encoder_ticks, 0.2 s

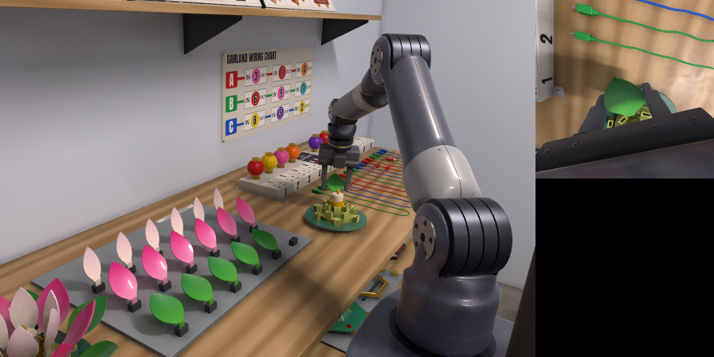R joints 47 56 57 -1 59 14, 472 -456 70, 8 -12 -99, -87 -49 -1, 55. Torso joints 470. Base. Camera -26 664 525, 51 -79 -34, -83 -56 4
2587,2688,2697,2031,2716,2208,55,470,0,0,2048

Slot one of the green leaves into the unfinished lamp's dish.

2588,2681,2722,2029,2678,2207,50,470,0,0,2048
